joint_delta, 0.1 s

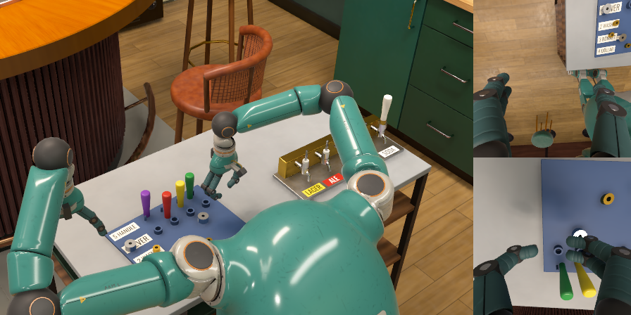R joints 119 52 -92 102 -79 76 148, 482 -74 89, 0 0 -100, -28 96 0, 39, tips 0 -29 130, 12 27 131, -12 27 131. L joints 133 124 -75 123 -58 116 -56, 276 421 307, -1 -1 -100, 0 -100 1, 126, tips 0 75 145, 12 -74 147, -12 -74 147. Torso joints 414. Base. Camera -745 634 1335, 67 -41 -62, -50 -87 4

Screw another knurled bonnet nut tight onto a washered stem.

R493425503459488493500501t500499500i500500500m500500500 L500500500500501500501500 B500500500
